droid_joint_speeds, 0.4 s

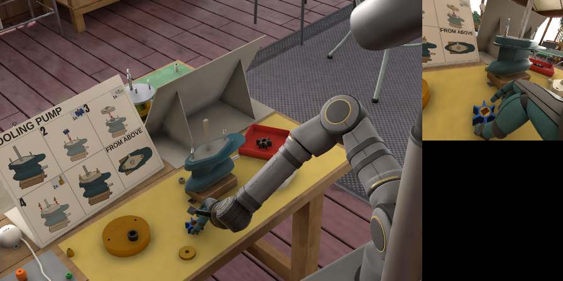R joints 22 70 56 114 40 -64 -12, 524 192 24, 37 43 -82, 76 -66 0, 31, tips 13 9 105, 13 69 105, 5 36 62. Torso joints 586. Base. Camera -360 601 1013, 71 -37 -60, -51 -86 -6

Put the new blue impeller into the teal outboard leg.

[-0.01, 0.01, -0.01, -0.01, -0.01, 0.00, 0.00, 0.64, 0.001, 0.006, 0.000, 0.000, -0.006, 0.000, 0.000, 0.000, 0.000, 0.000, 0.000, 0.000, 0.000]
